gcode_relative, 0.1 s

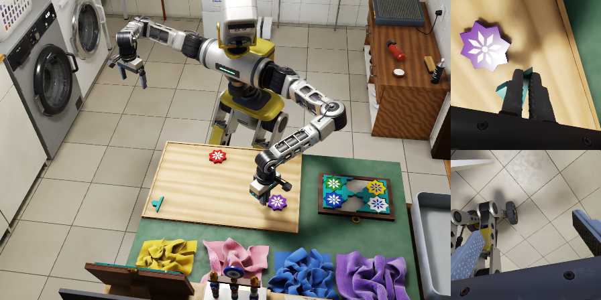R 280 -380 194, 0 0 -100, 0 -100 0, 110. L 438 388 80, 0 0 -100, 98 -21 0, 9. Base. Camera 1325 901 1413, -55 -42 -72, -58 81 -3

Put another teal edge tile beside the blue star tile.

T2 G91 G1 X-13.5 Y19.6 Z0.1 A0.0 B-0.2 C2.7 S0.0
